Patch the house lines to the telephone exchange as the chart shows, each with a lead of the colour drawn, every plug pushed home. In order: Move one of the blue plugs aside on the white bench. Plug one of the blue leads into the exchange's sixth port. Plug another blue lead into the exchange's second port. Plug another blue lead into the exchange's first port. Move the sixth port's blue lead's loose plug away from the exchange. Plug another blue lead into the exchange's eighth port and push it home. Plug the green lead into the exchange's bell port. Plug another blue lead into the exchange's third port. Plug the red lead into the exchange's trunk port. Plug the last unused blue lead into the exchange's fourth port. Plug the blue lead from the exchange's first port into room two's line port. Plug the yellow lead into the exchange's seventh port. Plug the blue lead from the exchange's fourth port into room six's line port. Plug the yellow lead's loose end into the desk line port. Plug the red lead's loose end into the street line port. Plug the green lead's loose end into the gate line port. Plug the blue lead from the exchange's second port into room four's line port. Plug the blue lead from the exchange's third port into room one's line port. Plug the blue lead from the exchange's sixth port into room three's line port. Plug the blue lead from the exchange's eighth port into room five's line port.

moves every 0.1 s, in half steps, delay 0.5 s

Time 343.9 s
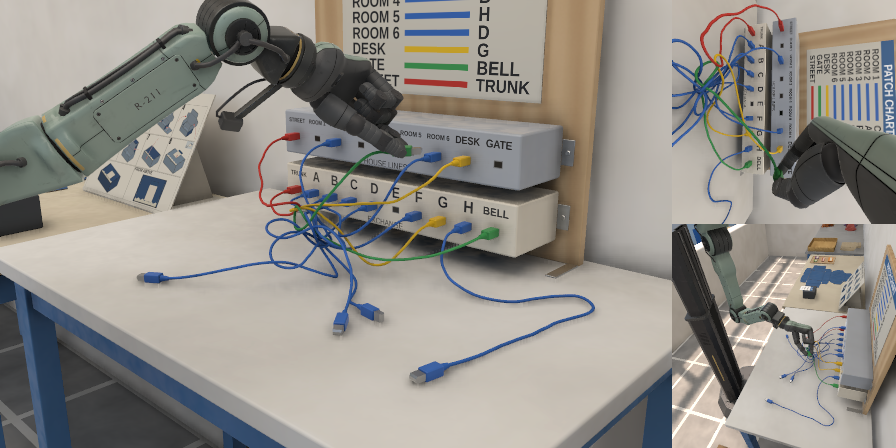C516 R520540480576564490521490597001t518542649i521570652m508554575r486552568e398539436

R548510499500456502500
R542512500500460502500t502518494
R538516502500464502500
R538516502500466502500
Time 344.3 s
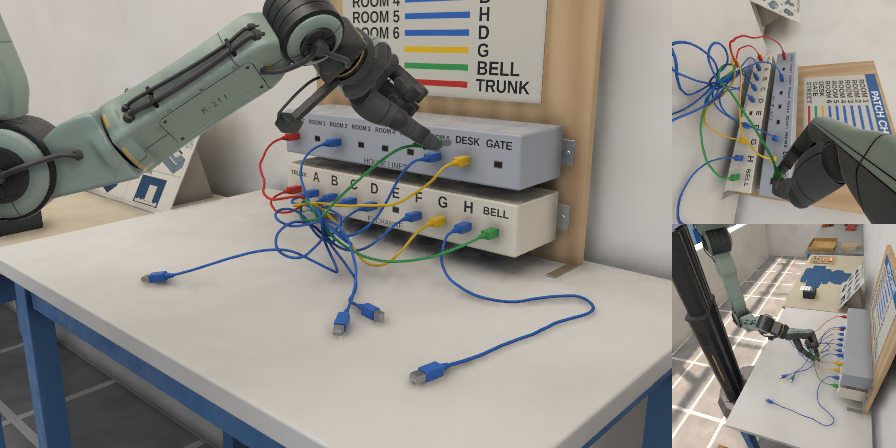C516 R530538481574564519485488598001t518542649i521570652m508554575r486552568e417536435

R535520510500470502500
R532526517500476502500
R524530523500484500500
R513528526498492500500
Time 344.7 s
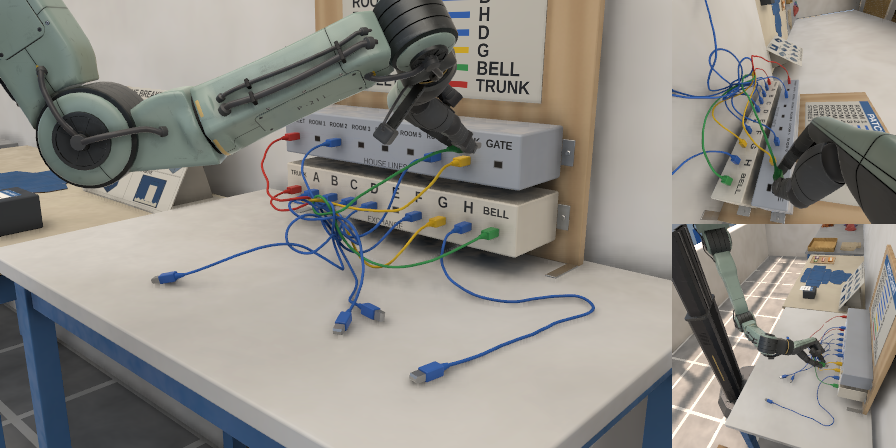C516 R540540482563564544452488587001t518542649i521570652m508554575r486552568e440527433

R504522521
R501510510
R500502502500500500500t502514495i503483494
Rt501510497i502488496r500500499
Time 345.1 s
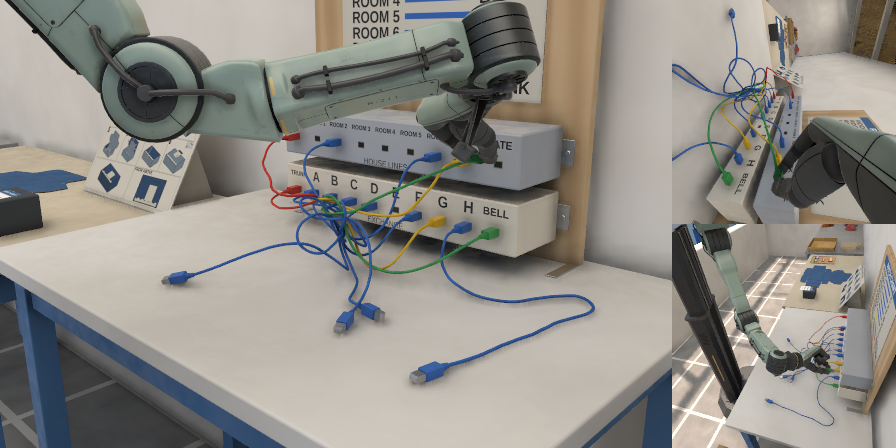C516 R548545485551564558433487573001t518542649i521570652m508554575r486552568e456515433

Rt501508498i502489497
Rt501509498m500500501r500499500
hold
hold
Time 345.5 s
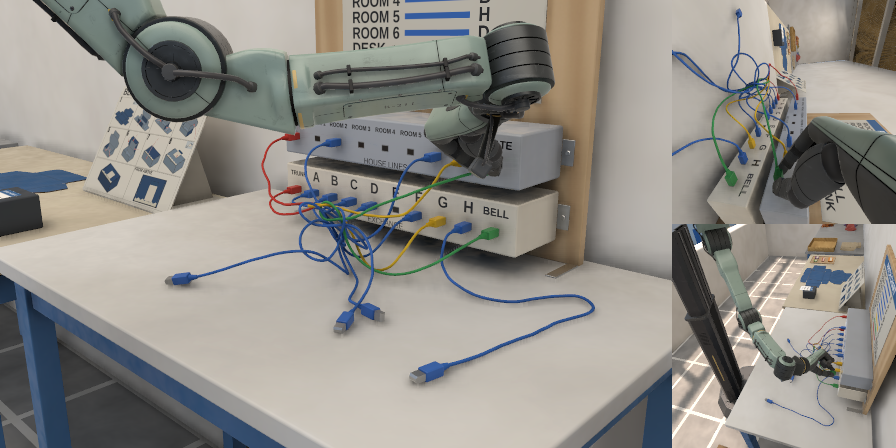C516 R550549490549564559431487571001t518542649i521570652m508554575r486552568e460512435

hold
hold
hold
hold
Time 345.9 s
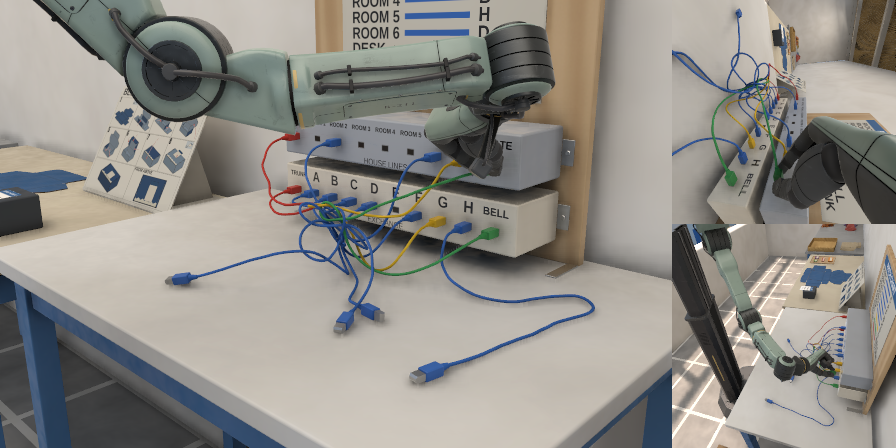C516 R550549489549564559430487571002t518542649i522571652m508554575r487552567e460512435

hold
hold
hold
hold
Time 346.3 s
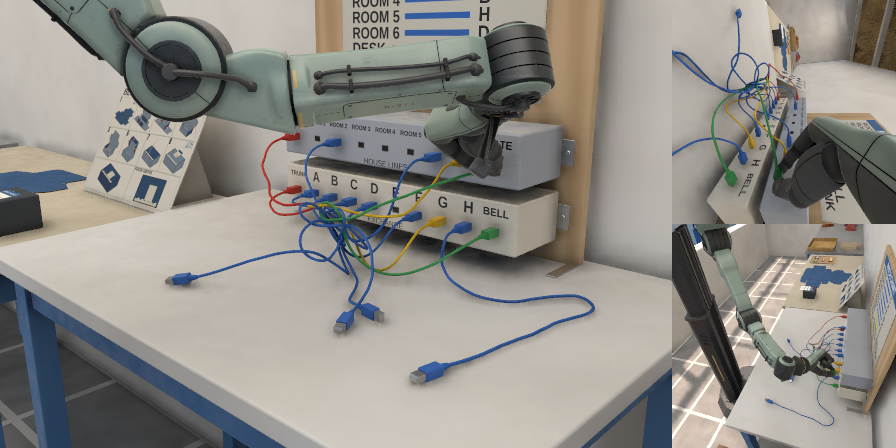C516 R550549489549564559430487571001t518542649i522571652m508554576r487551567e460512435

hold
hold
hold
hold
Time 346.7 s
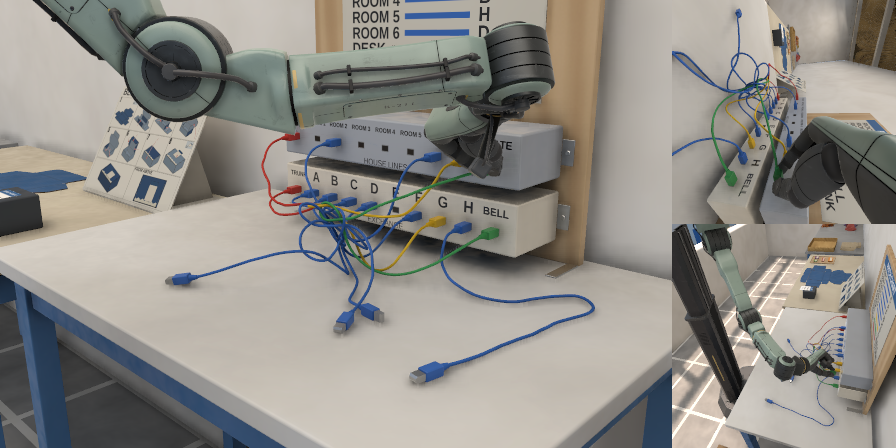C516 R550549489549564559430487571001t518542649i522571652m508554576r487551567e460512435

hold
hold
hold
hold
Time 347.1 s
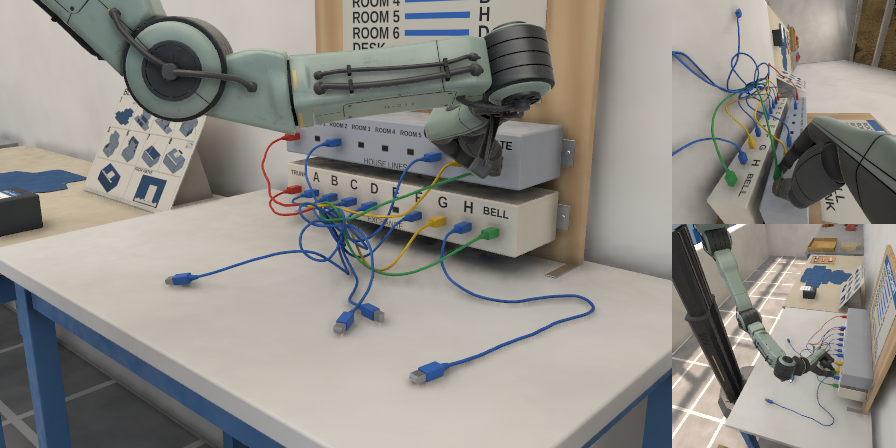C516 R550549489549564559430487571001t518542649i522571652m508554576r487551567e460512435

hold
hold
hold
hold
hold
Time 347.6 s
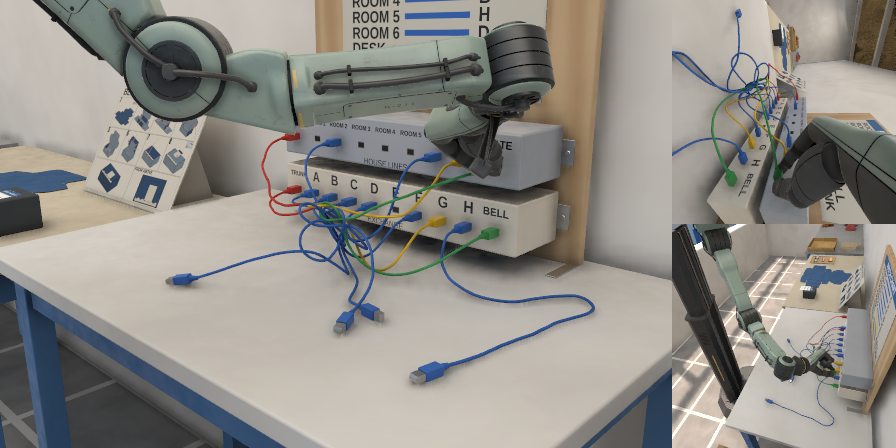C516 R550549489549564559430487571001t518542649i522571652m508554576r487551567e460512435

hold
hold
hold
hold
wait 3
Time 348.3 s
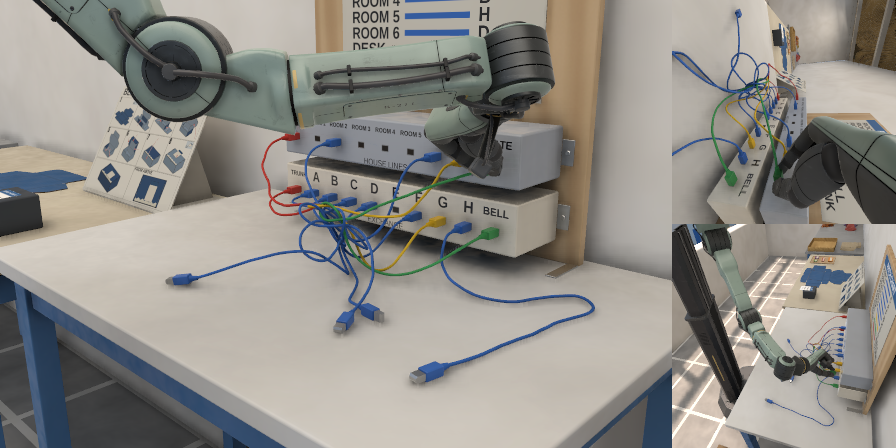C516 R550549489549564559430487571001t518542649i522571652m508554576r487551567e460512435

R502498502500496500500
R503496506500494500500
R503496506500496500500
hold
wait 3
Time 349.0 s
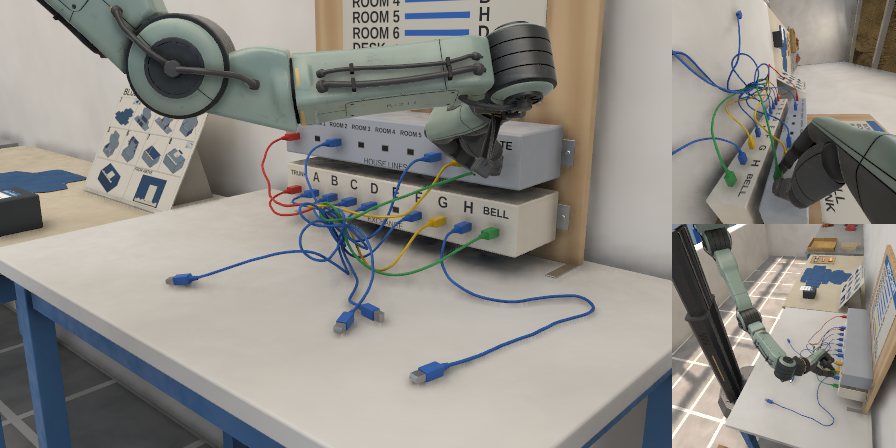C516 R550549490547564560429487569001t518542649i522571652m508554576r487551567e462510435

hold
hold
hold
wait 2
R500500500500498500500
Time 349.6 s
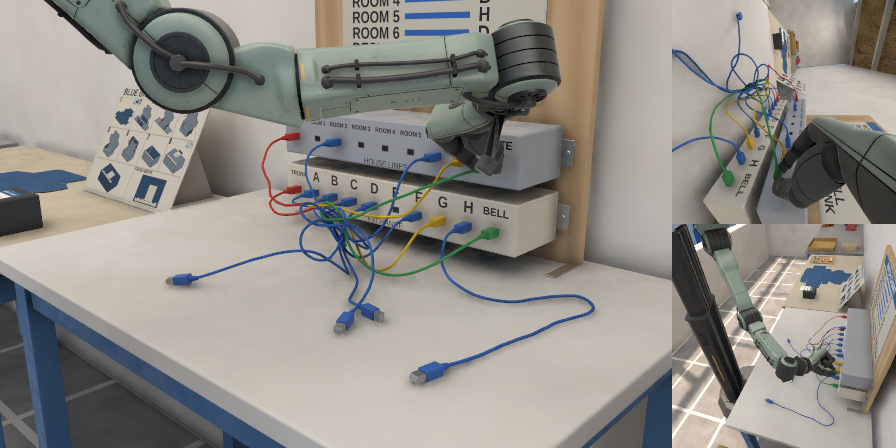C516 R550549491547564561428487569001t518542649i522571652m508554576r487551567e462510435

hold
R504500502
R505502507
R505500507
R507498507
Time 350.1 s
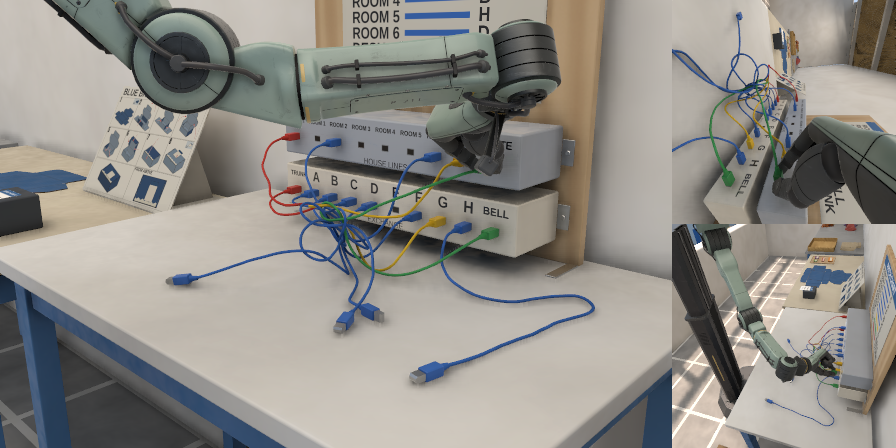C516 R550549491547564561428487569001t518542649i522571652m508554576r487551567e462510435

R507498507
R505500507
R504500504t501510497i502488496r500500501
Rt501511496i502486495
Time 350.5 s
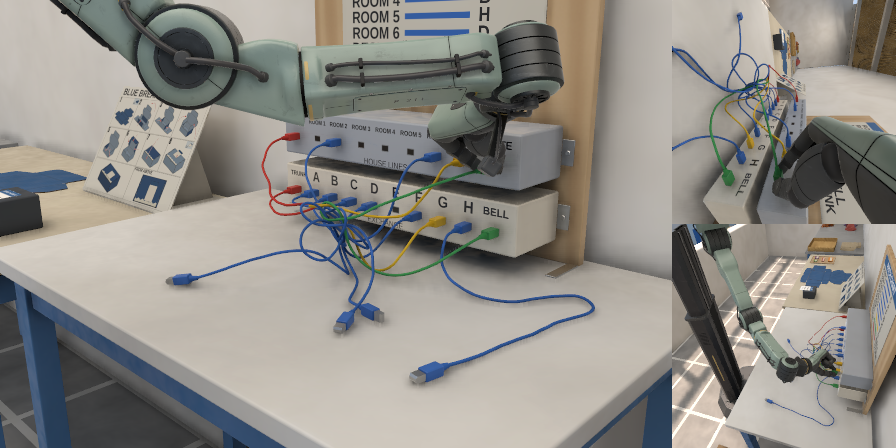C516 R551549491546564561428487568001t518542649i522571652m508554576r487551567e463509435

R502502504t501513496i502485495r500501500
Rt501514496i502483495
Rt501516495i502482494
Rm500500499
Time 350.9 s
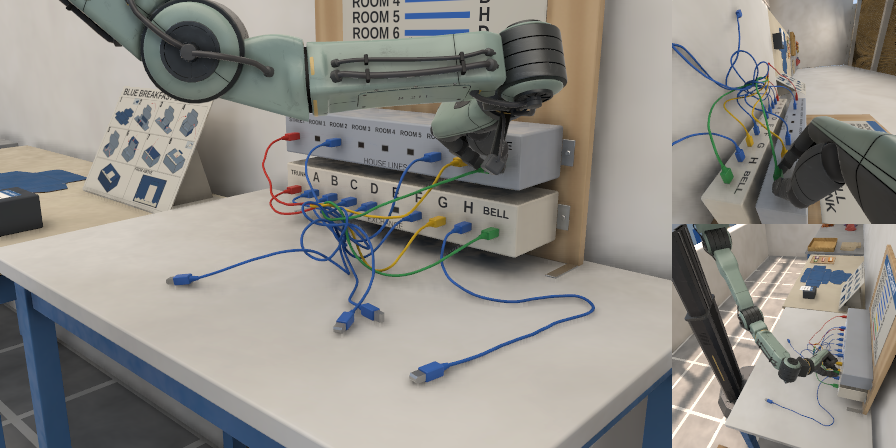C516 R552549492546564561428487568001t518542649i522571652m508554576r487551567e465507436

Rt501517495i503480493
Rt502518494i504479492
R503500506500498500500t503529488i506469486m500499501r500499501
R507500509t505540481i508459478
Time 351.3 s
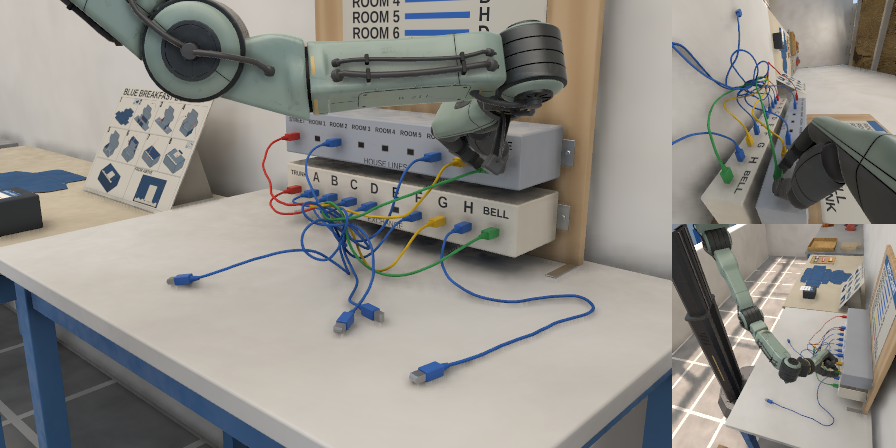C516 R552549493546564561428487568001t518542649i522571652m508554576r486552568e464507436

R511502513500498500500t505540481i508459478m500500501
R510502515i508458478r500500499
R510500515500498500500m500501499
R514502518
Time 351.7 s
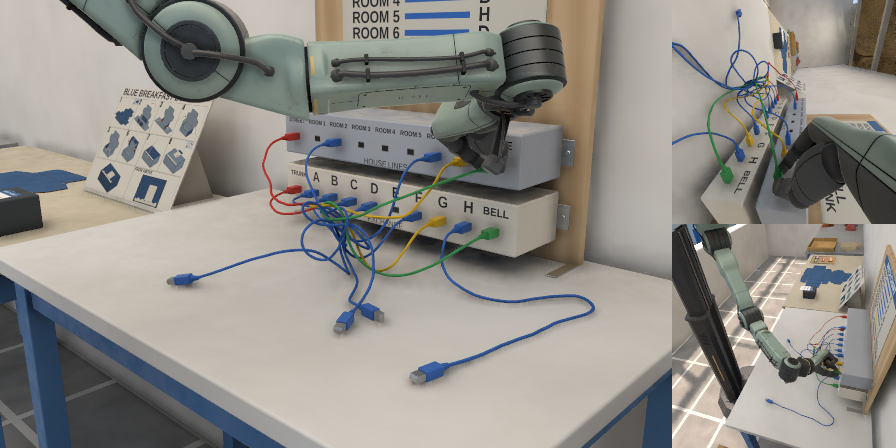C516 R552549493546564561428487568001t518542649i522570651m508554576r486552568e465507436

R516504518500496498500
R515504512498494500500
R509504509t506538482i508457477
R503502508500504498500
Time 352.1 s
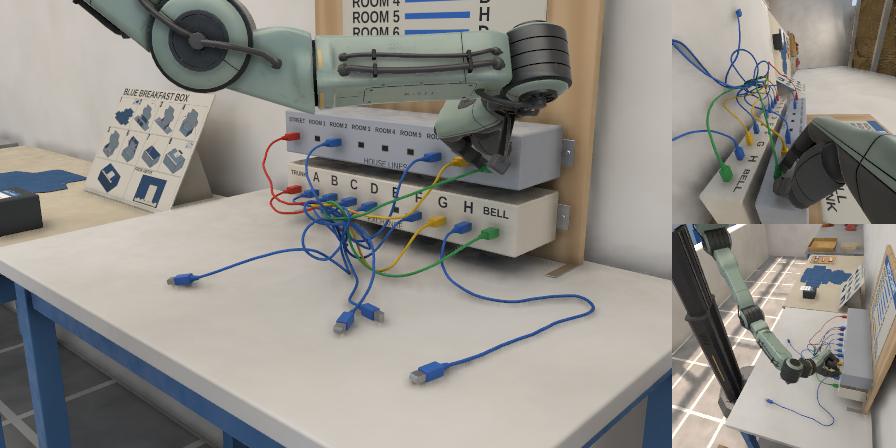C516 R553549494545564562427487567000t518543648i522570651m508554577r487551568e467504437

R499502506
hold
R503502506500500500500
hold
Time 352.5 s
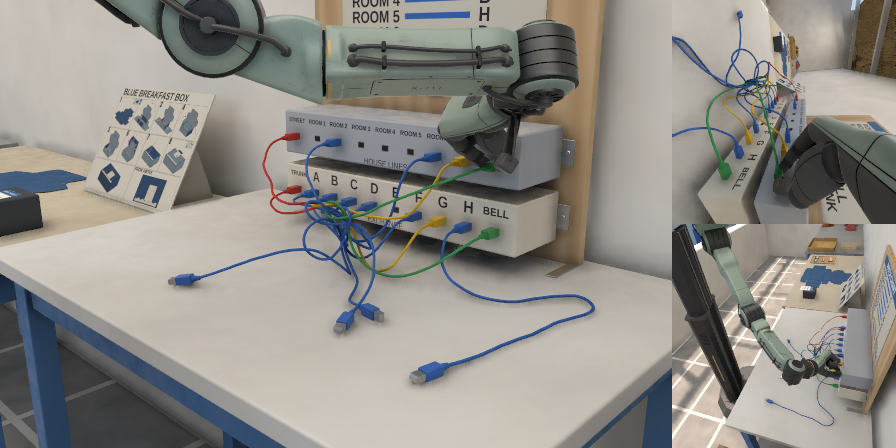C516 R554549494544565563425487565000t518544648i522570652m508554576r487551568e470501437

Rt505535484i507461480
R502502504t502517495i503481494
R500502502t500499500i500501500
R500502500
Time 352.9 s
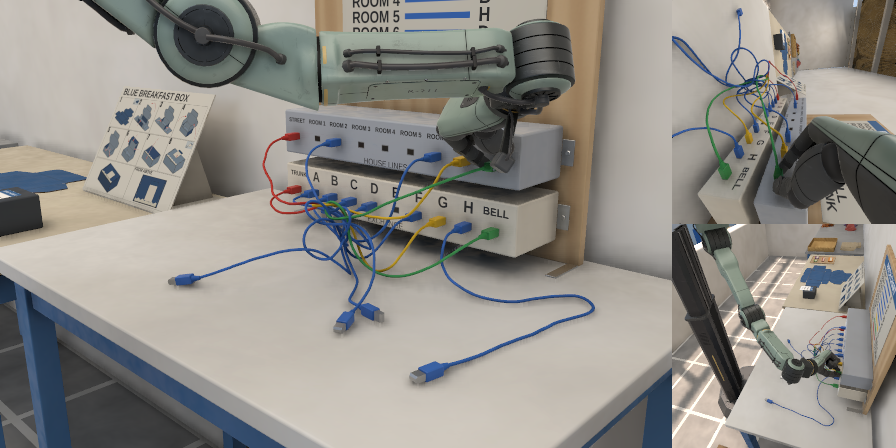C516 R554549494545564562427488567000t518544648i522570651m508554576r487551568e468504437

R498502500
R498500500t501500500i500500499
Rt501499500i500501500
R493488493t501495500i499505499m500499502r500499502
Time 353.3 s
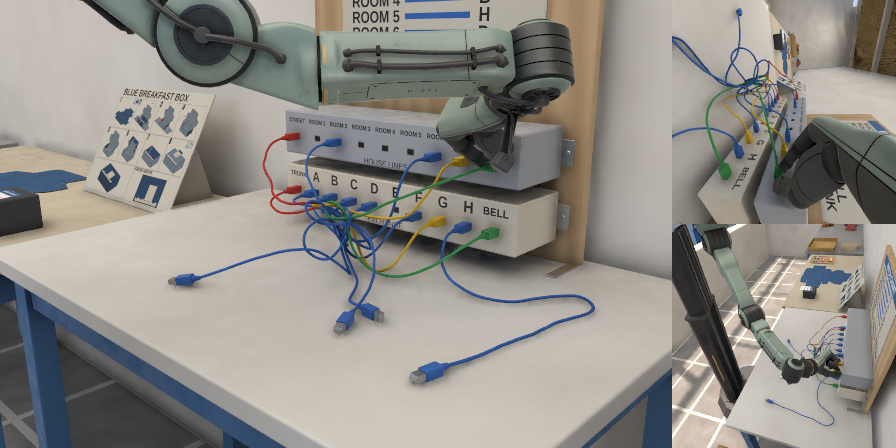C516 R554549494546564562427488567000t518543648i522570652m508554576r487551568e468504437

R485474486t501491500i498508499m500501505r500498506
R480464482498502502500t501490500m500500506r500499506
R476458481498506504500t500495500m499499509r500499507
R470468483493514507500t500499500i500501500r500499506
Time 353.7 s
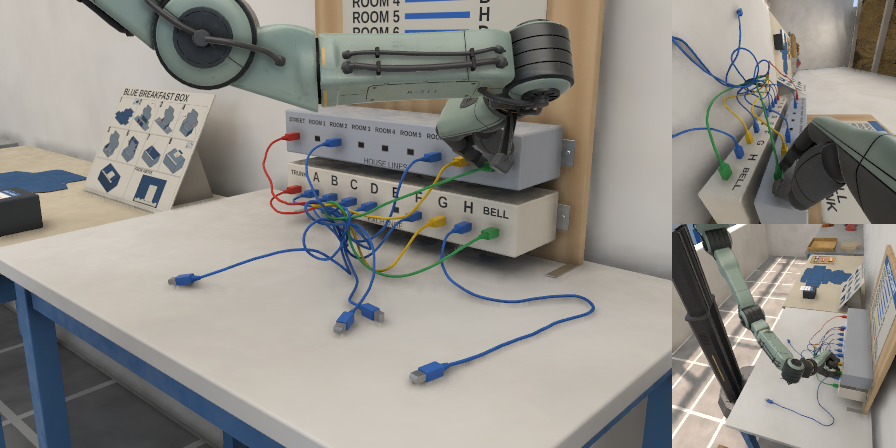C516 R553549494546564562427488567003t518541648i522573651m508554576r487551568e467504437

R465482484489522511500m500500503r500499505
R463498488486532515500m500500503
R461512490484542520500
R457520490481550524500m500499503r500500501
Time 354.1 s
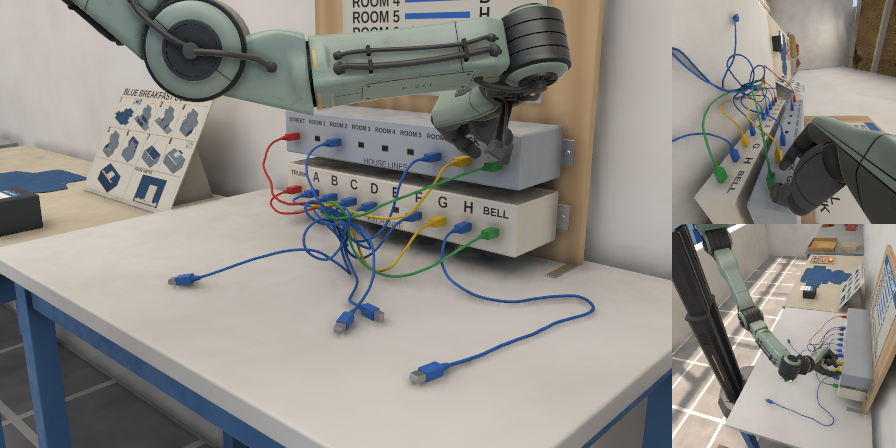C516 R550543491546565560428488568016t519532649i520580650m508554581r487550573e462510435

R455522487481556526500
R453524485483560528500
R455526485485560527500m500500501
R457526484486562523500
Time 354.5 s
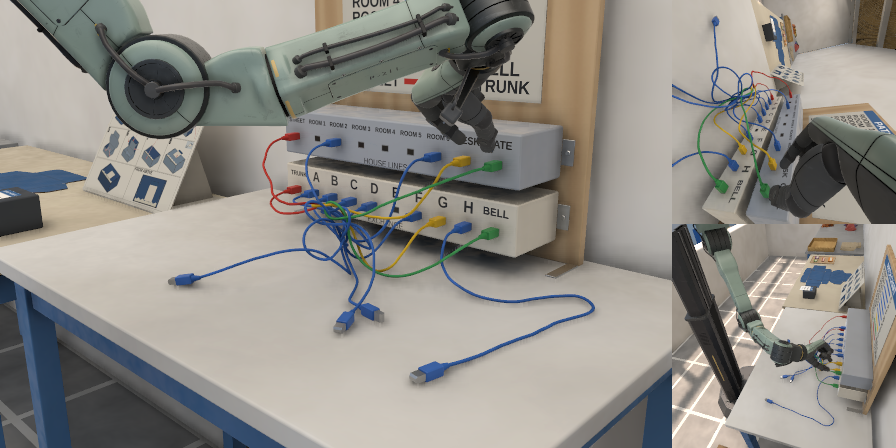C516 R543541487550575544445489583016t519532649i520581651m508553587r487548579e450520436

R460526482486564521500
R462526482488566519500
R462526480488566517500
R464528478491566513500
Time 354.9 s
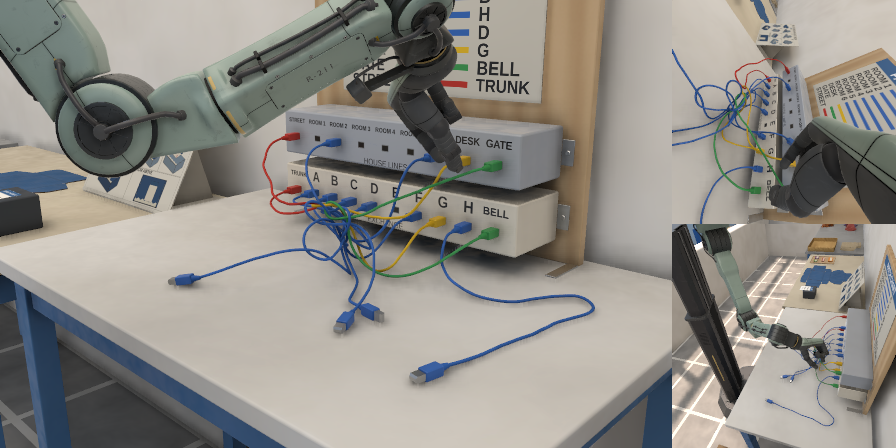C516 R534545483546587515481494598015t519532649i520581651m508552589r487548580e439527438

R466528478491568509500
R466530476491568507500
R468530475494568503500
R470530475494570499500
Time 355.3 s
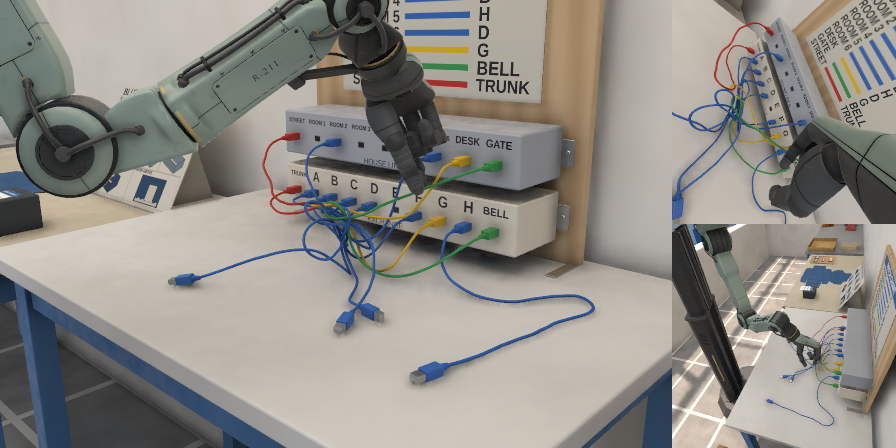C516 R524552477531594486530505595015t519532649i520581651m508552590r487548580e427533441

R470530475494570497500
R471530471499568494500
R473530469501568490500
R473532469501566488500
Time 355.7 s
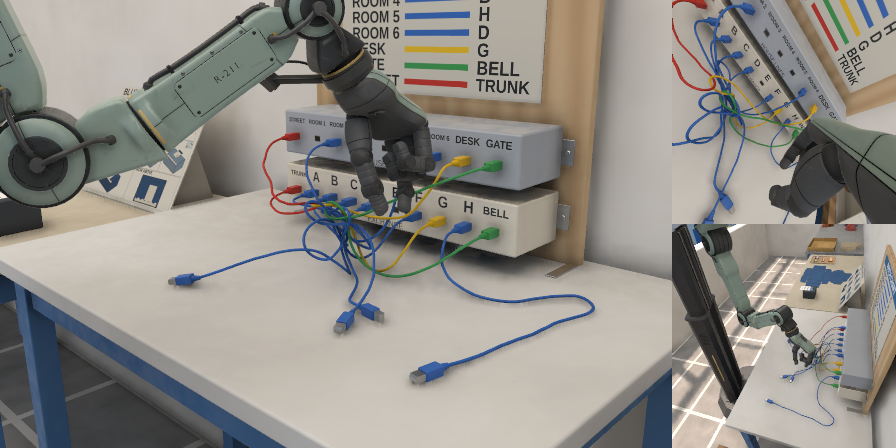C516 R516558471511594469572514567015t519532649i520581651m508552590r487548580e417536442

R475530469500564484500
R479532472500560482500
R482536476498550484500
R486540482497538488500
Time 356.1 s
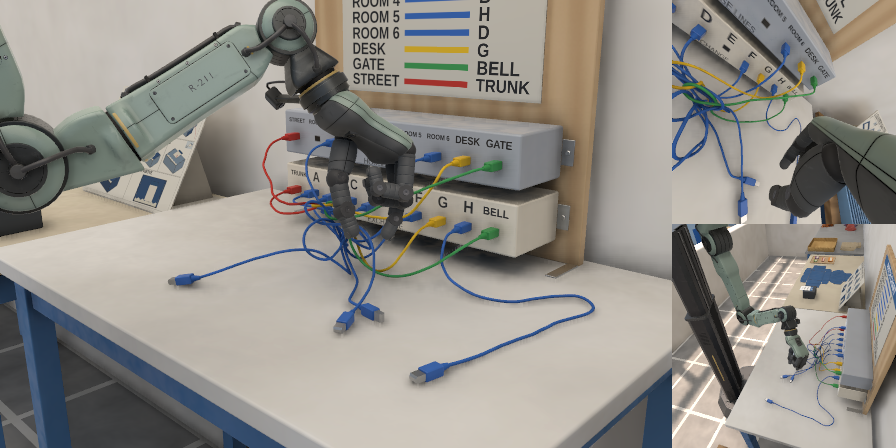C516 R508565463493594466598512514015t519532649i520581651m508552590r487548580e409538442

R489542489497524494500
R495534493498512498500
R498516500
hold
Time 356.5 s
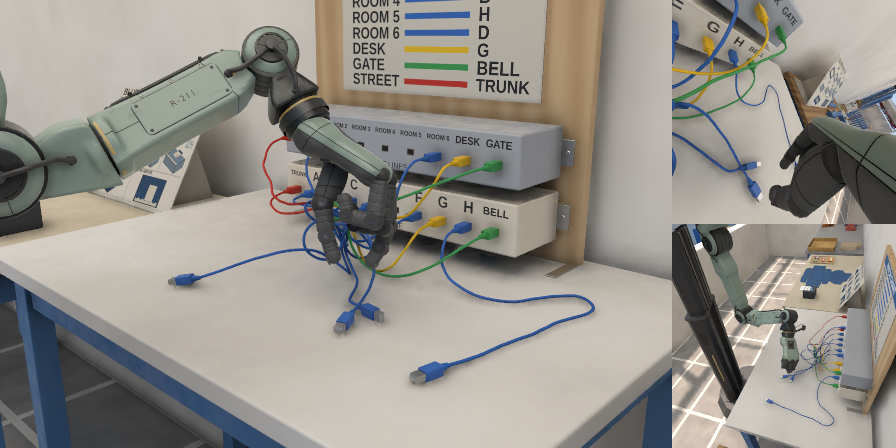C516 R503571458490595471596501472015t519532649i520581651m508552590r487548580e405538441

R500500500
hold
R502506502
R502520504500498500500
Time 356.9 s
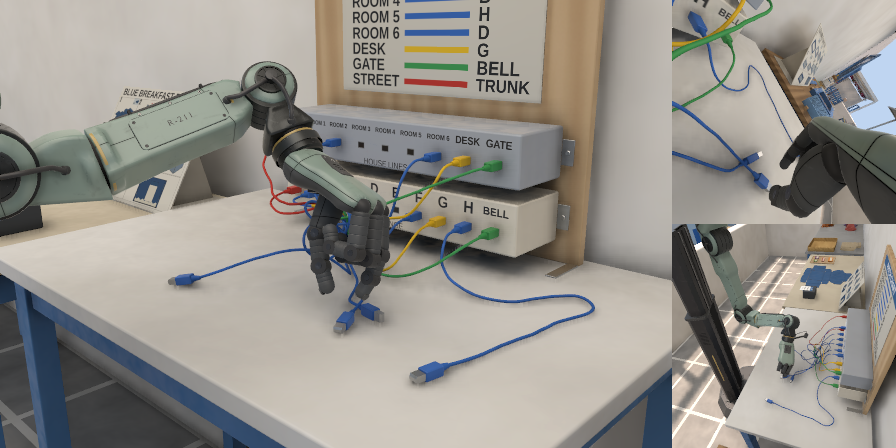C516 R501580455490595472588495453015t519532649i520581651m508552590r487548580e403539441

R503530506
R502532504
R502530502
R500528502
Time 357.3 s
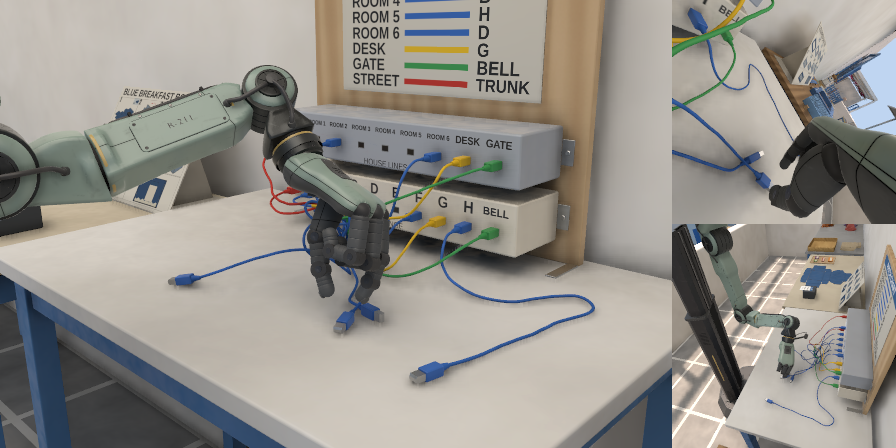C516 R501580455490595472588495453015t519532649i520581651m508552590r487548580e403539441

R500520502
R500512500
hold
Rt503499501
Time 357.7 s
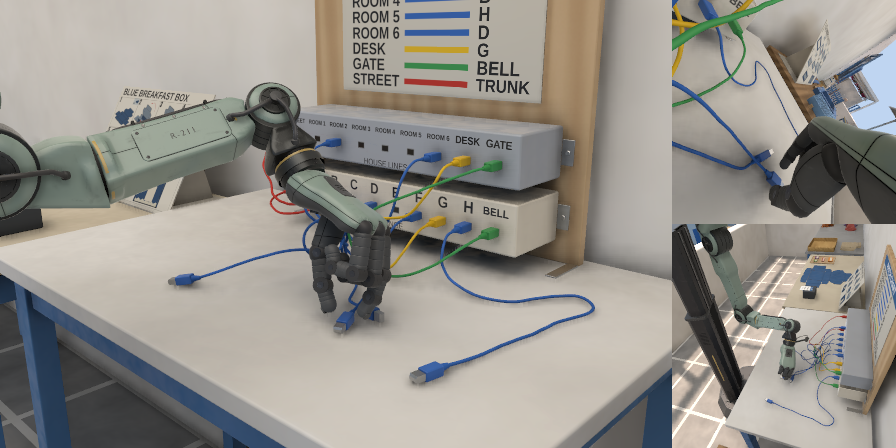C516 R502586456491595471588495453015t519532649i520581651m508552590r487548580e403539441

Rt504499501
Rt503502501i500495500
Rt503505500i501493499
Ri501493499
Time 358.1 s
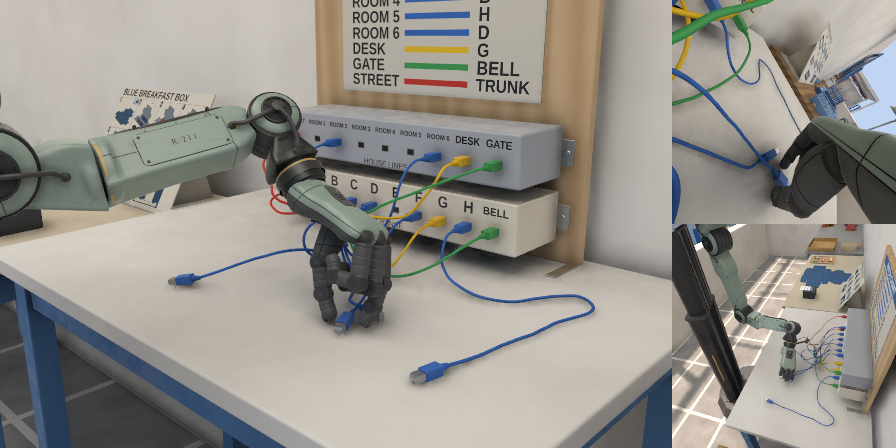C516 R502588456491595472588495454015t517532648i520581651m508552590r487548580e404538441

Rt503506500i501494500
R498510496498498498500
Rt503506500i500496500
Rt502508500i500494500
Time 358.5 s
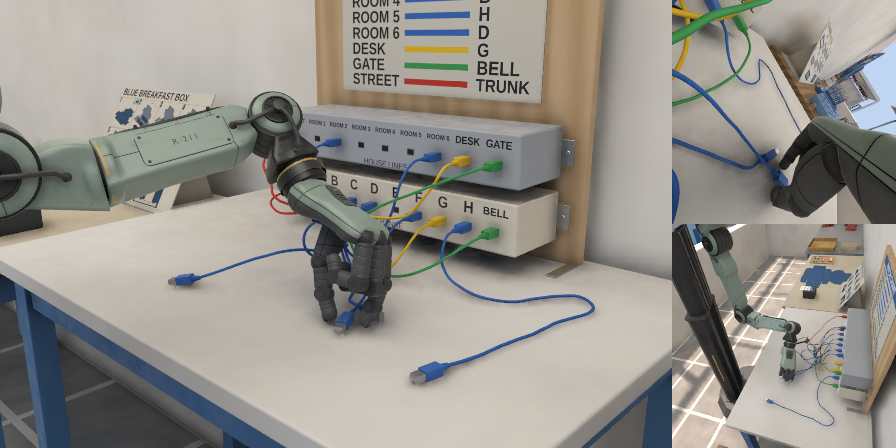C516 R502588456490596472588495454014t517533649i520579651m508552590r487548580e404538441

hold
Rt503509499i501495500
Rt503507498
Rt504512497i502492497m500500498r500500498
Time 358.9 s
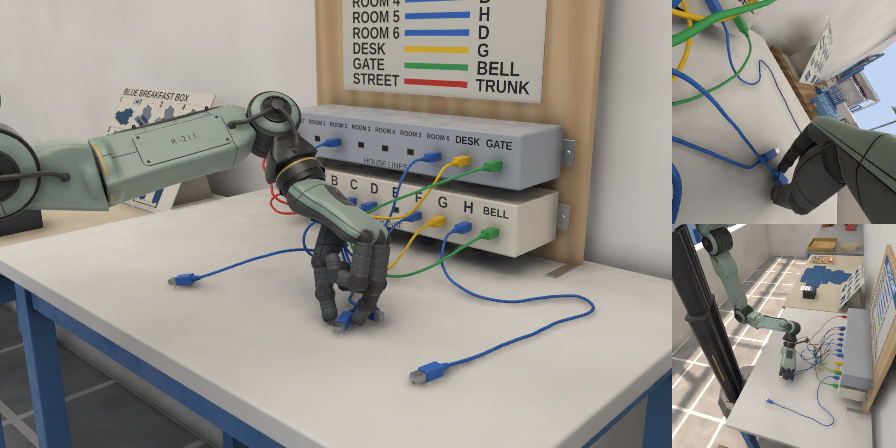C516 R502588456491596472589495454009t517534649i522572650m508552590r487548580e403539441

Rt504518495i502486495m500499496r500500496
Rt504520495i502484494
Rm500500496r500500496
Rt505519495m500500496r500500497
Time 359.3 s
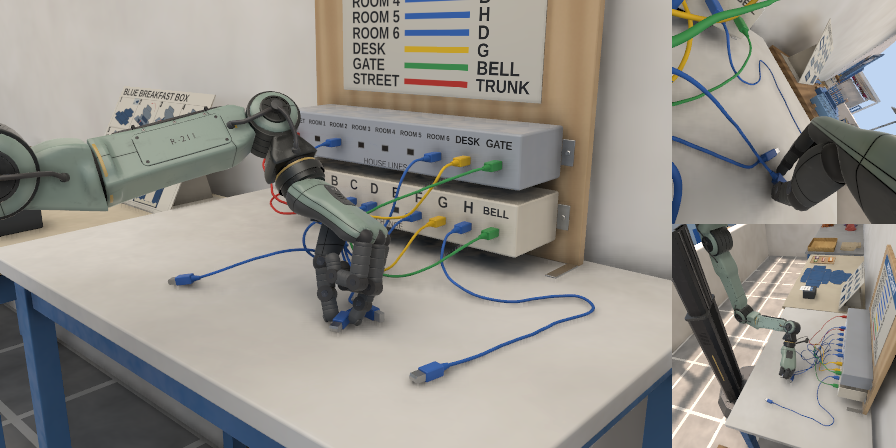C516 R502588457491596472589495454004t516536650i522567651m508552590r487548580e403539441

Rm500500496r500500497
R498510498m500500496r500501497
R498510498496496502500t505516495i502487495m500500496r500501497
R496510496490490503500t505515496i502488496m500500496r500501497
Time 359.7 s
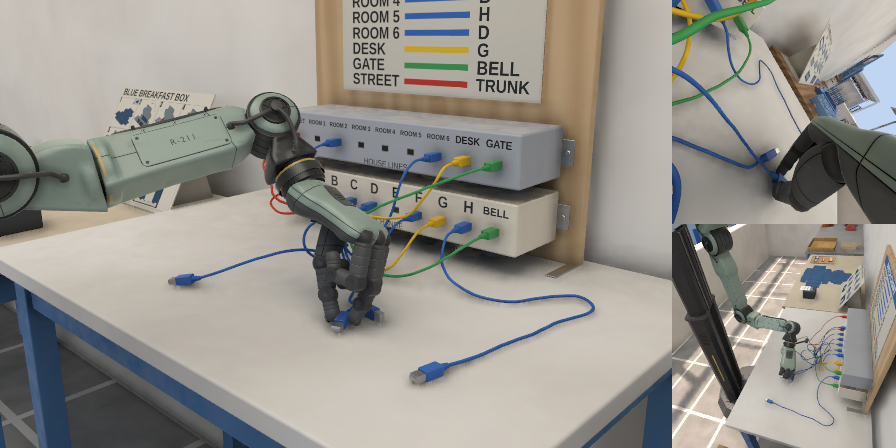C516 R502588456491596472589495454001t516538649i522566650m508551586r487549576e403539441

R493510493483482506500t505513496i502489496r500501497
R487510491477476508500t505512497i502490496m500501498
R485512490473470509500m500501498r500501498
R483512492471468509500t504511498i501490497m500502498r500502498
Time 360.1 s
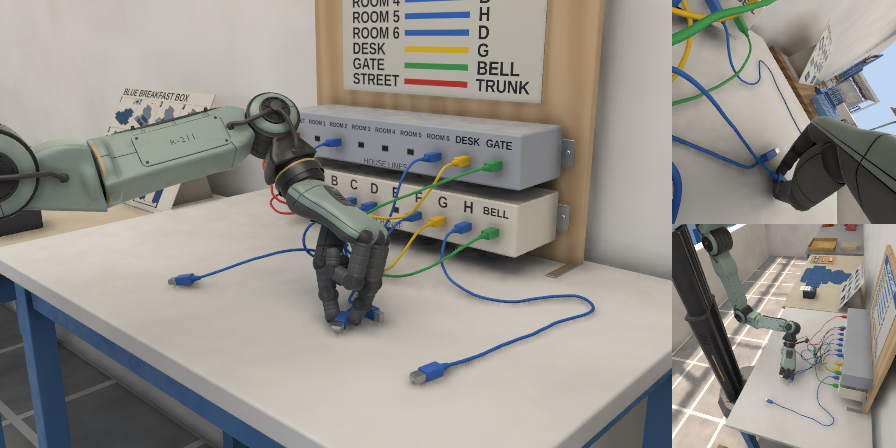C516 R502588456491595471589495455001t516539649i522566650m508552581r487549572e403539441

R481512490469468507500t503510498i501490497
R481512490469468505500
R481512490470470503500
R481512490470470501500t503509498
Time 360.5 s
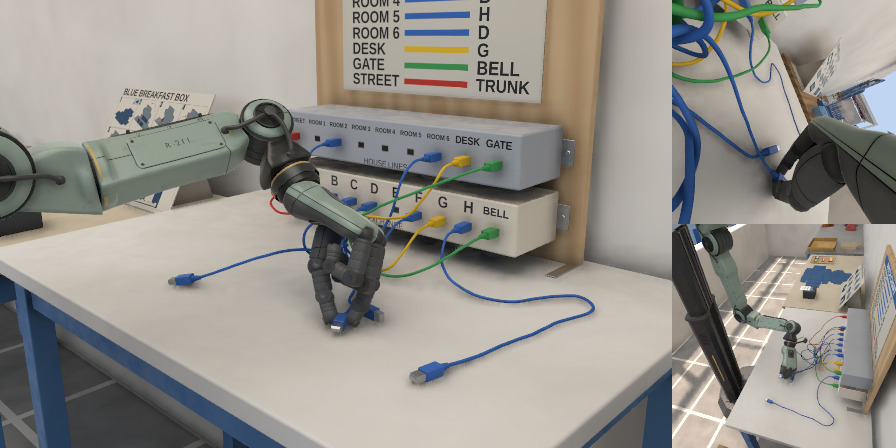C516 R501588455493589455596493472002t517539649i522568650m508553577r487551568e401539440

R483512490474472499500
R485510490480478500500t503508498
R489510491486486501500i502490497
hold
